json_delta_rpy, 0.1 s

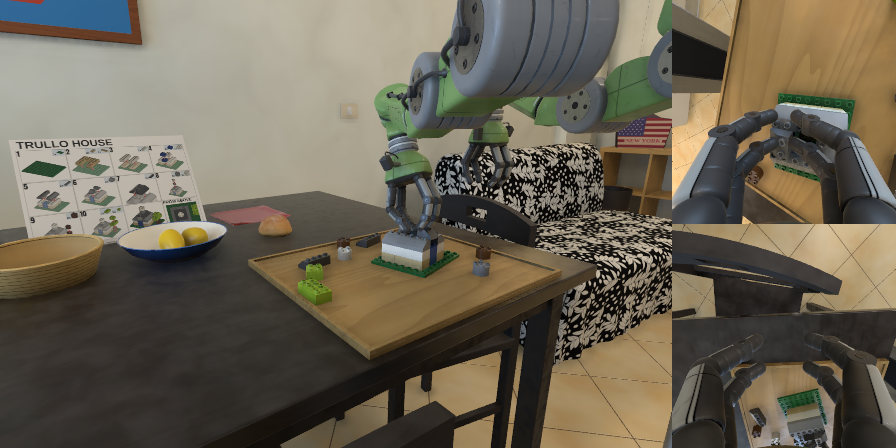R 477 -339 152, 0 0 -100, -100 2 0, 45, tips 18 -31 147, 18 30 147, -18 30 147, -18 -30 146. L 396 -13 99, -37 7 -93, 89 30 -34, 13, tips 19 14 146, 18 -15 146, -18 -13 147, -18 13 147. Base. Camera -137 541 303, 80 -54 -26, -56 -83 -1

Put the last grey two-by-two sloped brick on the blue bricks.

{"left": {"position": {"x": -0.7, "y": 0.9, "z": -1.4}, "rotation": {"roll": -1.2, "pitch": -0.3, "yaw": 0.0}, "grip": 0.11}}
